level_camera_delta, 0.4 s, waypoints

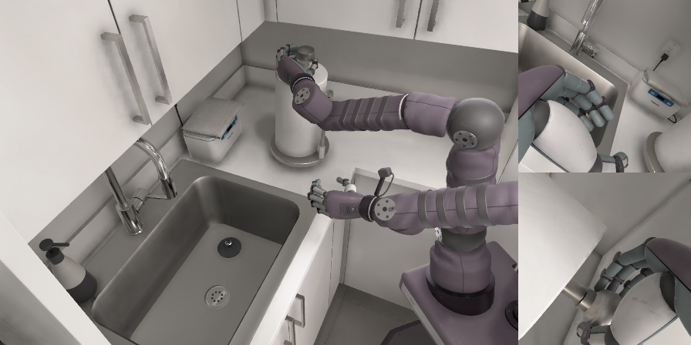R 80 594 1075, 45 -1 89, -89 0 45, 44, tips 21 14 140, 22 69 140, 4 76 141, -13 71 136, -27 68 121. L 118 792 757, -15 39 91, 99 0 16, 42, tips 15 -13 140, 21 -70 141, 4 -70 141, -13 -71 136, -28 -73 120. Camera 975, -6 70 72, 100 9 0

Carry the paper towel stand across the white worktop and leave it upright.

R484496668501479501485t497527494i498486496m499487496r500497500l500500500 L500500500500500500499t500500500i500500500m500500500r500500500l500500500
